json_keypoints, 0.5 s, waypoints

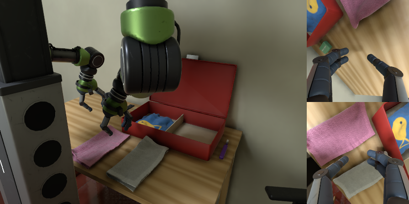R 204 2 106, 22 17 -96, 94 -29 16, 44, tips 0 -31 146, 12 30 147, -12 30 147. L 284 230 112, 30 -7 -95, -81 51 -30, 44, tips 0 31 145, 12 -30 147, -12 -30 147. Base. Camera -294 -544 527, 74 56 -39, 61 -79 2
{"right": {"points": [177.7, -17.9, 221.4, 173.6, 11.9, 100.8, 234.2, -7.0, 111.2], "thumb": [0.0, -31.2, 145.6], "index": [11.5, 30.3, 146.7], "middle": [-11.5, 30.1, 146.7]}, "left": {"points": [248.1, 238.5, 226.1, 258.3, 246.5, 102.5, 310.5, 213.9, 121.5], "thumb": [0.0, 31.4, 145.4], "index": [11.5, -30.0, 146.8], "middle": [-11.5, -30.2, 146.7]}, "base": [0.0, 0.0, 0.000]}

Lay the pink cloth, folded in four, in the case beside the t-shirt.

{"right": {"points": [178.2, -13.8, 214.6, 169.7, 16.0, 94.2, 232.2, 3.5, 104.0], "thumb": [0.0, -30.9, 145.6], "middle": [-11.5, 30.0, 146.7]}, "left": {"points": [234.4, 227.6, 209.6, 257.5, 222.4, 87.6, 277.3, 165.4, 110.9], "thumb": [0.0, 30.9, 145.5], "index": [11.5, -29.5, 146.8], "middle": [-11.5, -30.0, 146.7]}, "base": [0.3, 0.0, 0.000]}
